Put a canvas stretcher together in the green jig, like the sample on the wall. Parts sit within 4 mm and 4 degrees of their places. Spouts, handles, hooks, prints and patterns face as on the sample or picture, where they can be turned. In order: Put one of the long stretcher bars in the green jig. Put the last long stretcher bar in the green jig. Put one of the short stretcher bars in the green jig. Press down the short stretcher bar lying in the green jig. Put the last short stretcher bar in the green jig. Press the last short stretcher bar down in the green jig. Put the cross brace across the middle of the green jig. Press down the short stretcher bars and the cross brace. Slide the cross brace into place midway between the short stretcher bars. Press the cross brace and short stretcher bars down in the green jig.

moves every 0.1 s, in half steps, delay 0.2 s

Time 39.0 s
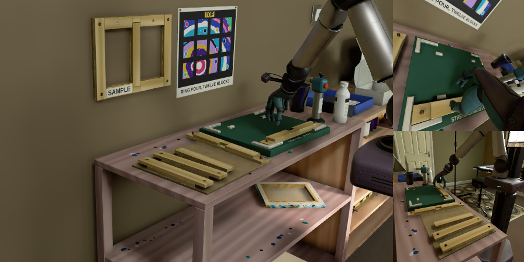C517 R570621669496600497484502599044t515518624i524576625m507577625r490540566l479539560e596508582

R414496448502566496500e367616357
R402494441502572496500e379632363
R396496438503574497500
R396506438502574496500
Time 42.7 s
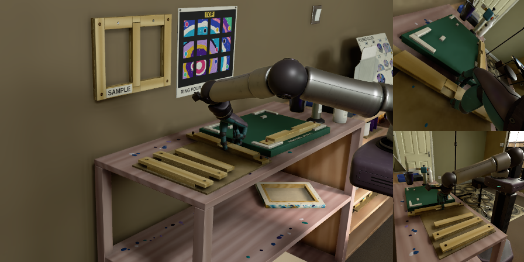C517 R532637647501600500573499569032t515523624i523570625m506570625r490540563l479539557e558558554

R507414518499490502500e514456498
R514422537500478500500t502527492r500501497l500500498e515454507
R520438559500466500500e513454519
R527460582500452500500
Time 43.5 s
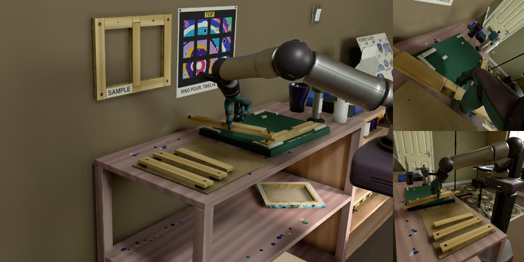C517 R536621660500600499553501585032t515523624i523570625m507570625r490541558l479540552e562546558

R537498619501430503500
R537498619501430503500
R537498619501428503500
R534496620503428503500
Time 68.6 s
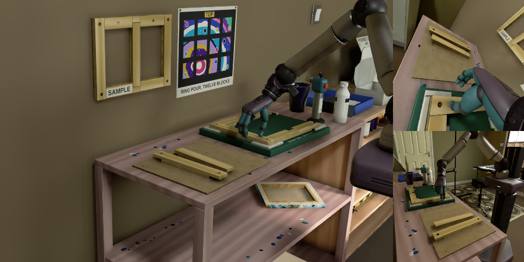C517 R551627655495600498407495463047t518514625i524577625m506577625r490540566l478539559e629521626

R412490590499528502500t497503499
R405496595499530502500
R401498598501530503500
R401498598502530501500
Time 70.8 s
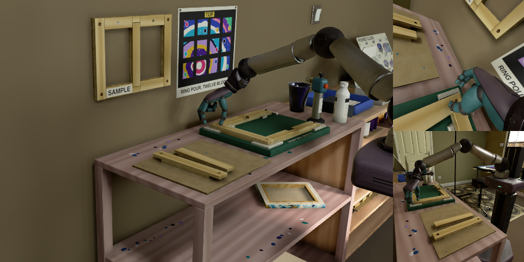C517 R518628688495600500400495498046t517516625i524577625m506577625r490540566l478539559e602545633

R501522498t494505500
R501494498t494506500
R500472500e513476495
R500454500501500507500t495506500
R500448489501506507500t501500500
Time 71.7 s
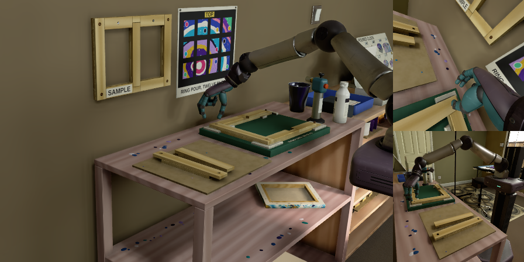C517 R517621686493600500400493502042t513519625i524577625m506577625r490540566l478539559e605536629

R482494413497564501500
R481498406497570501500
R481498406497572501500
R480498408500570500500
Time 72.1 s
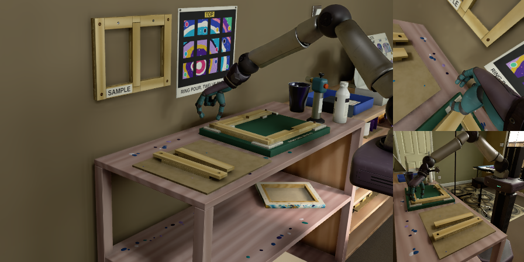C517 R515620676493600501404493528044t515517625i524577625m506577625r490540566l478539559e602526619

R481498410500568500500e399484319
R480496412500568500500e397510305
R478496411498568499500e402536298
R476494411498570499500
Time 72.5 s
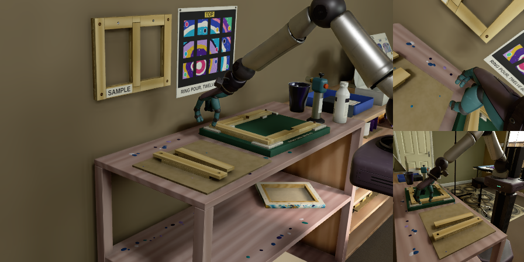C517 R511621661494600502423494564044t515517625i524577625m506577625r490540566l478539559e589518595

R475492408498570499500
R476492406500572500500
R475492404501572498500
R475494404499572497500
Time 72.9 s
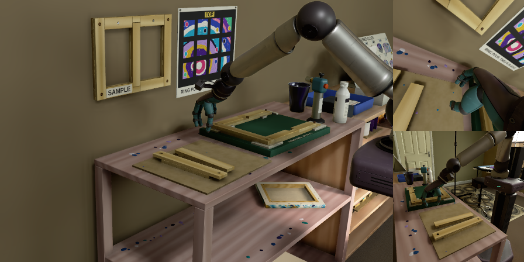C517 R508621647494600502454496588044t515517625i524577625m506577625r490540566l478539559e574525563

R475496404499572497500
R477500404497574497500
R478502402497574497500
R480508403495574496500
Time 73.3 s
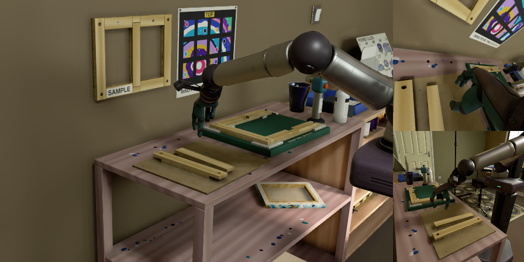C517 R503619629496600503498497600044t515517625i524577625m506577625r490540566l478539559e566545536

R479516405495572496500
R481528410495568496500
R485538421495560496500
R490542439495548496500
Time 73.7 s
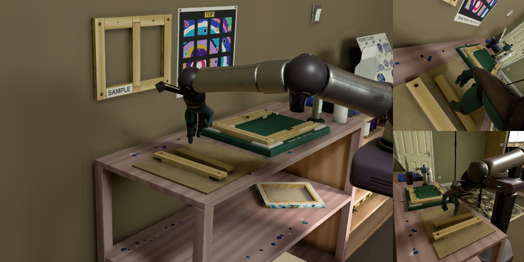C517 R499621613498600502539499592044t515517625i524577625m506577625r490540566l478539559e563556535

R494538456495534496500
R499526473496520498500
R500514485
R502504495
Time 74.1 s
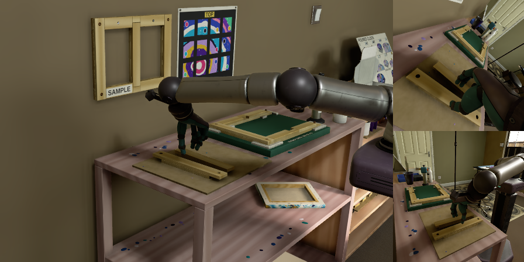C517 R496627603500600501562499579044t515517625i524577625m506577625r490540566l478539559e560563539

R503500499
hold
hold
hold
hold
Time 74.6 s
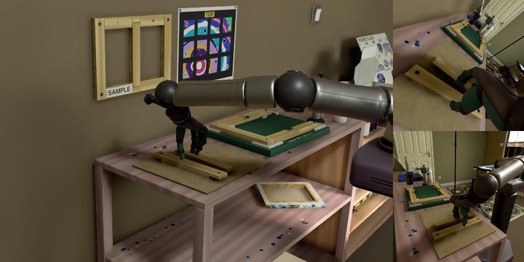C517 R496629602500600500563500577044t515517625i524577625m506577625r490540566l478539559e560563540

R504498502
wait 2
R504514502
R504530502
R504542502
R504542500t500506500i500495500m500495500
R503532499
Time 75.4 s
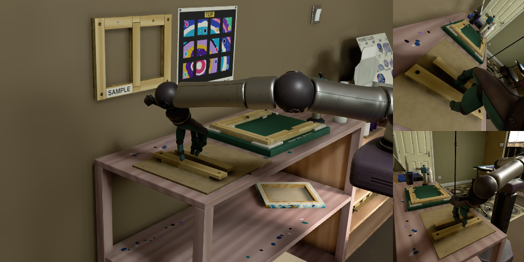C517 R496631603500600500563500577044t515517625i524577625m506577625r490540566l478539559e559565540

R503520499i500495500m500495500
Rt500500499i500495500m500495500
Rt501508498i500496499m500497499r500500499
Rt502518496i499493498m500494498r500500497l501500498
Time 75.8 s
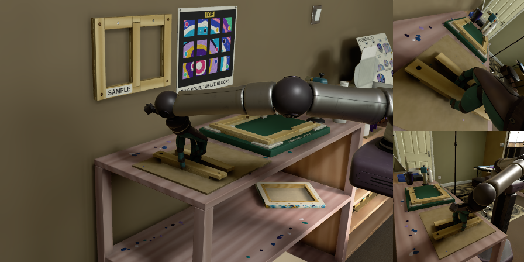C517 R496636603500600500563500577035t515522625i524572625m506572625r490540566l478539559e559567540

Rt503526493i499490497m500491496
Rt502524494m500490497r500500497l501501497
Ri499489498m500489497r500500497
R504490500r500500497l500500498
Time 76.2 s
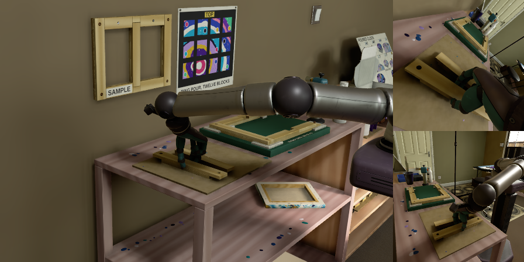C517 R496636603500600500563500577032t515524624i524571625m506571624r490540564l479540557e559567540

R504466500r500500497l500500498
R508440506e503476497
R517418516i499488497r500501497l500501498
R531418534
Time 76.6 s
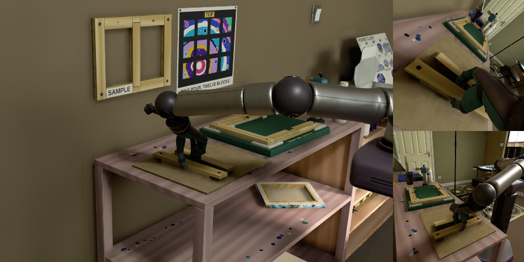C517 R496634603500600500563500577032t515524624i524571625m507572625r490540560l479540554e559565540

R547430556500502500500
R564452577r500501498l500501498
R577472593
R585486604500502500500e504476511
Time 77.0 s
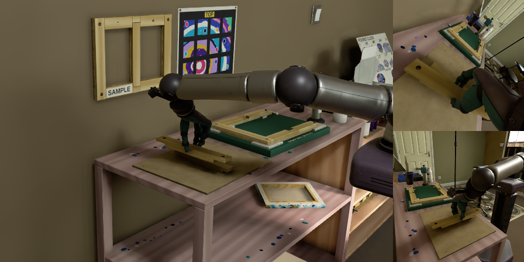C517 R501622609500600500564500577032t515524624i524571625m507571625r490541558l479541553e561557539

R590494608t503523493r499501499
R591496611
R591498611501502498500
R593498611
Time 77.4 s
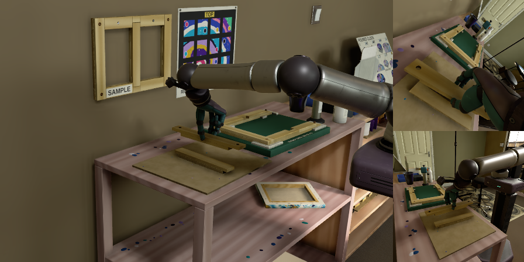C517 R514620625500600500564500576032t515524624i524571625m507571625r490542556l478542551e562553542

R593498611
R592498609502502501500e493492550
R592498609
R592498609502502501500
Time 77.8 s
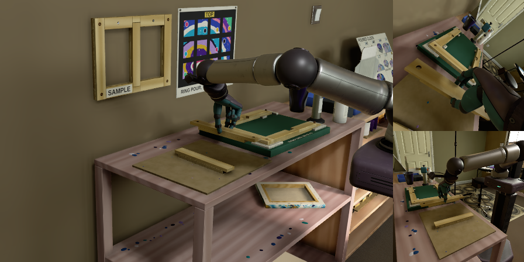C517 R529620644501600500565500576032t515524624i524571625m507571625r490542556l478542551e561550550

R591498611
R591498611500502500500
R591498611
R591498611500502500500
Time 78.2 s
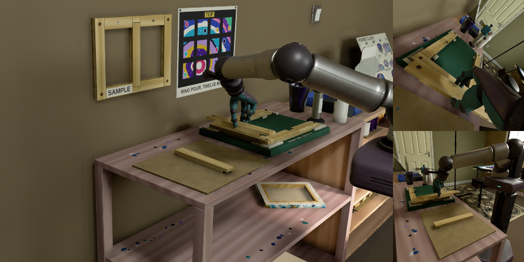C517 R544620662500600500566500575032t515524624i524571625m507571625r490542556l478542551e561548561

R592498609e507502588
R592498609502502501500
R592498609
R591498611502502501500
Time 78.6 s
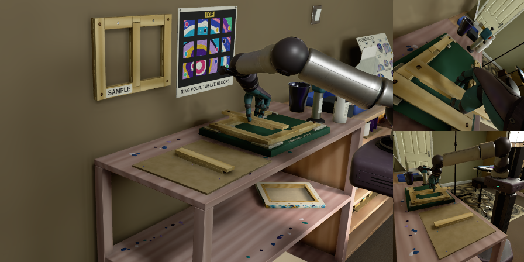C517 R558620680500600500567500575032t515524624i524571625m507571625r490542556l478542551e562547575

R591498611
R591498611500502500500
R592498609500502500500
R592502609
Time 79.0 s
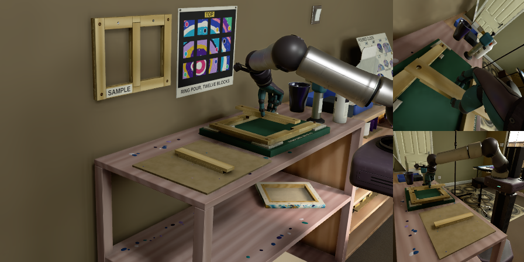C517 R573620699500600500567500574032t515524624i524571625m507571625r490542556l478542551e566548592

R591508611502502501500e547532606
R585518604
R578526594502502501500
R563528574
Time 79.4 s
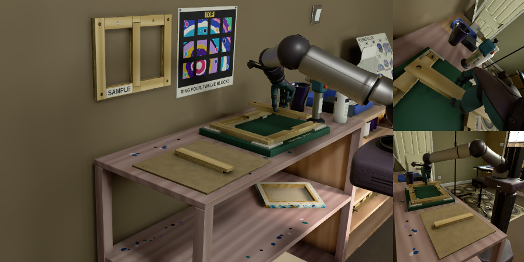C517 R587620717500600500568500573032t515524624i524571625m507571625r490542556l478542551e574551610

R546526553
R529518533
hold
hold
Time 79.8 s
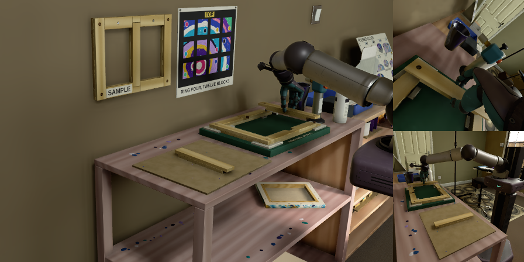C517 R597625729500600500569500573032t515524624i524571625m507571625r490542556l478542551e580556620

hold
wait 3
R502498496
R500498496
hold
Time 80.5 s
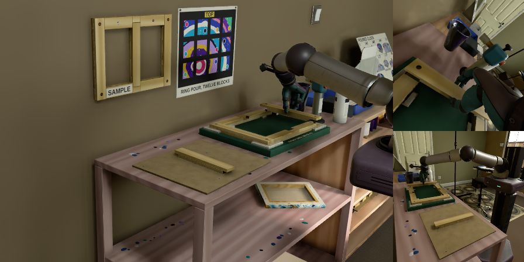C517 R598626731500600500569500573032t515524624i524571625m507571625r490542556l478542551e581557621

hold
hold
R503508499497502497500
R504516500494502495500
R504520500494502495500
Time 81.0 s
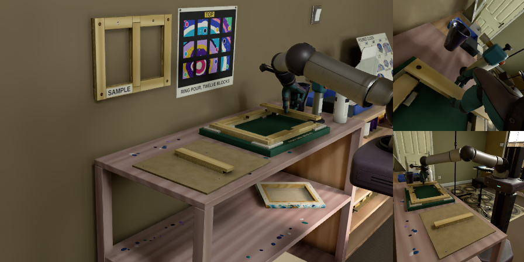C517 R598626730500600500569500573032t515524624i524571625m507571625r490542556l478542551e581557620

R503516499
R498512495
R492506492
R492504494502500501500
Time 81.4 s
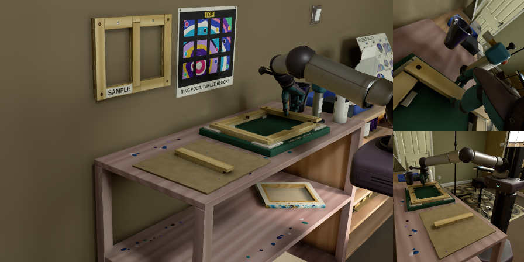C517 R599629730503600497569500572032t515524624i524571625m507571625r490542556l478542551e581559622

R493506497
R499510497
R503512499
R504510500
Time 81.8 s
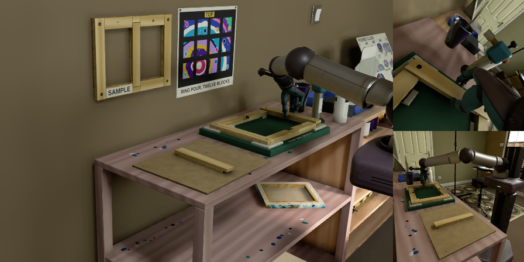C517 R598630730503600498570500572032t515525624i524572625m507572625r490542556l478542551e581560622

hold
hold
Rt502516496i499491498m499491497r500501500
Rt501506499i499497499m500497499
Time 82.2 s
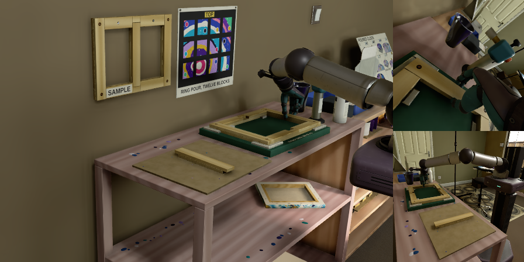C517 R598632730502600498569500572032t515524624i524572625m507572625r490542556l478542551e581561622

R503500497t500499500i500501500m500501500r500499500
Rt500497500i500503500m500503500r500499500
Rt500496500i500505500m500505500
Ri500504500
Rt500497500i500501500m500502500r500500501l500499501
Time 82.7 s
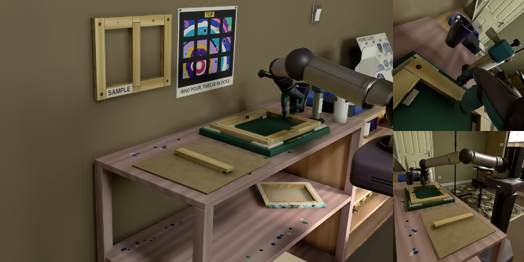C517 R598632730502600498569500572037t515521624i524574625m507574625r490542556l478542551e581561622

Rt500498500r500498503l500500503
Rt500498500r500499506l500499504
R501494498i500500501r500499504l501497504
R501488498i500501500r500500503l501498504
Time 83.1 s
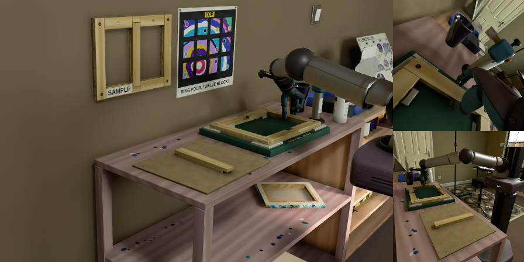C517 R599632730502600498569500572043t515518624i524576625m507577625r490540558l478541553e581561622

R501474498r500500502l501499504
R505464498502500501500r500500502
R517462492502492501500r500500502
R536472483504480500500r500500502l500500501
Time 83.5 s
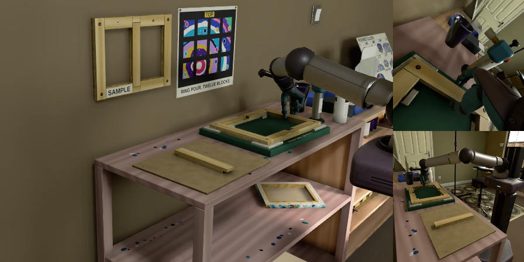C517 R599630730502600498569500572044t515517624i524577625m507577625r490540563l479539558e581559622

R555484474504468500500r500500502
R567492467507460499500
R575496464507456499500r500500501
R576500462508456497500
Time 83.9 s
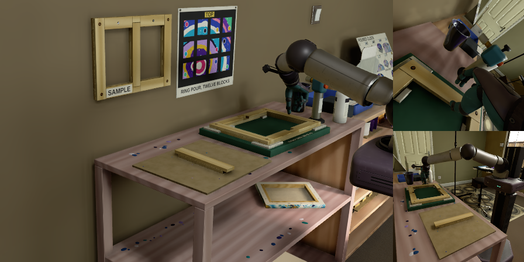C517 R603626729502600500563499578045t515517624i524577625m507577625r490540565l479539559e581552619

R569506467507460499500
R554514472507468499500
R534524482504480500500
R516532489503490499500
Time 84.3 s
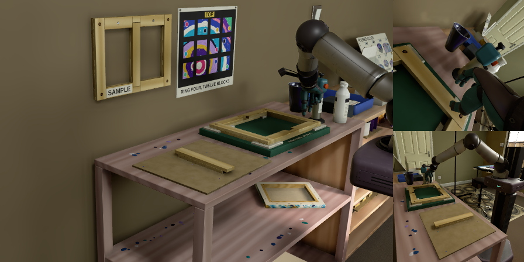C517 R616626723502600505540494592045t515517624i524577625m507577625r490540566l479539560e591534617

R504534495
R502532496
R502534496
hold
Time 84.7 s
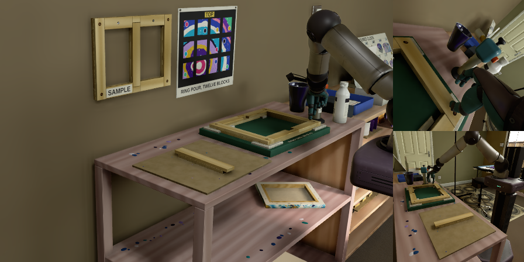C517 R619628721502600507533492594044t515517624i524577625m507577625r490540566l479539560e594532618

hold
Rt500499502
hold
Rt500498502
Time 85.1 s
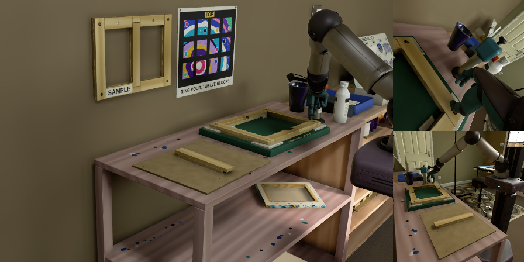C517 R619629721501600506533494594044t515518623i524577625m507577625r490540566l479539560e595532619

R502536496t500498502
R502542496
R502546496
Rt500497501
hold
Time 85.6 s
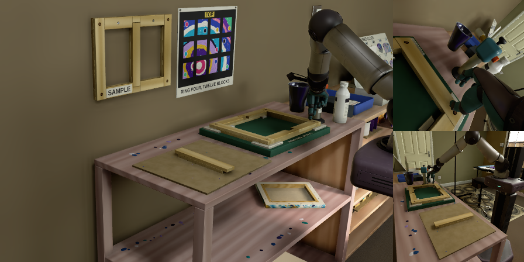C517 R619628721501600506533494594044t515518625i524577625m507577625r490540566l479539560e595531619

R502546496
hold
hold
R500518496
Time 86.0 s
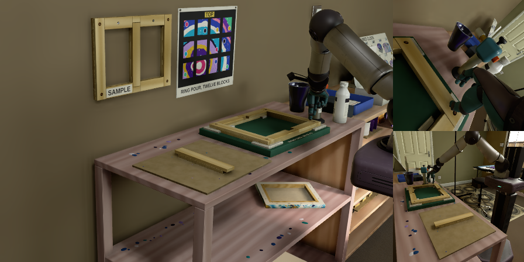C517 R619628721500600506533494594044t515517625i524577625m507577625r490540566l479539560e596531619

R496494498
R479484517504494495500e480508491
R457476538503488497500t500496500
R430478563503480497500t500499499
R413486577503474499500t500501499
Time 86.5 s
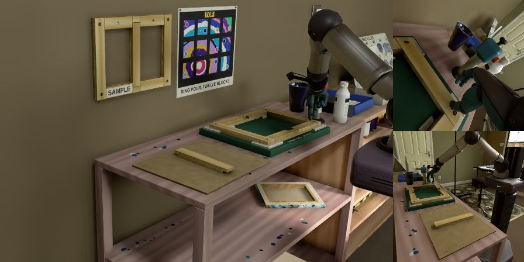C517 R618628722501600505533495594045t515516625i524577625m507577625r490540566l479539560e595532618

R402494588503472499500
R396498591502470501500t500501500
R395498593502470501500t500501500
R398500590502470501500
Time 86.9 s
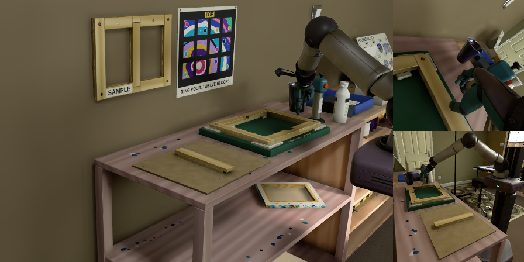C517 R603625736502600507518493598046t515516624i524577625m507577625r490540566l479539560e594541625

R412504579502474501500
R430512563501480503500
R457524538501486503500
R479534517
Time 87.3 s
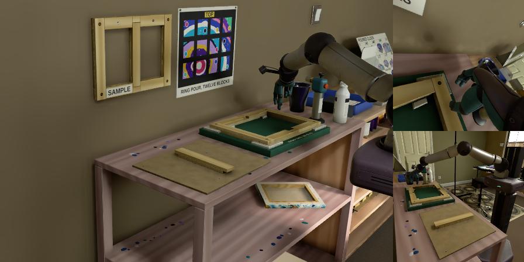C517 R587626751501600507502493600045t515517624i524577625m507577625r490540566l479539560e599555635

R494536504
R499538497500500500500
R501540498
Rt503501500
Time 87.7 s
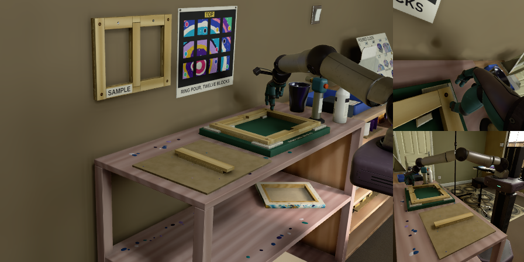C517 R582628754499600507497493600046t513516624i524577625m507577625r490540566l479539560e601561638

Rt504501501
Rt505501501
hold
Rt506501501
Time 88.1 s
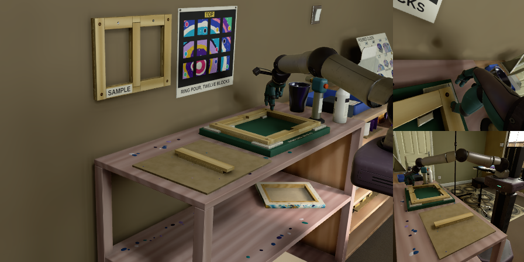C517 R582628754500600506497494600045t512517623i524577625m507577625r490540566l479539560e602562638

R503542499t506501501
R503548499t506501502
R503550499t506502502
Rt507502502
R502552501t507501502
hold
